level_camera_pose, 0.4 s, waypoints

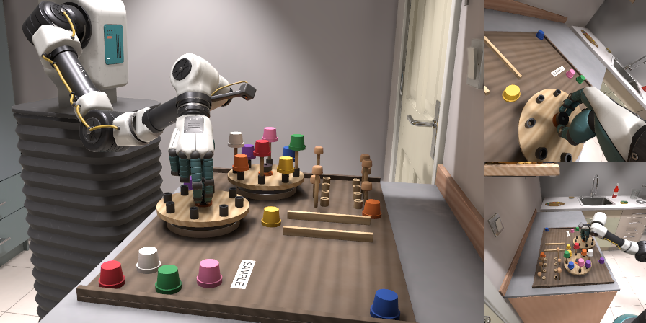R -69 281 821, 1 100 0, 5 0 -100, 22, tips 12 28 124, 24 65 125, 6 66 125, -10 41 59, -22 41 54. Base. Camera 350, 0 26 96, 100 0 0
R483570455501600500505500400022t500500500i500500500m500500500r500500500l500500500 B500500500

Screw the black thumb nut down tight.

R482570455500600500476501403007t505506499i499498499m500497499
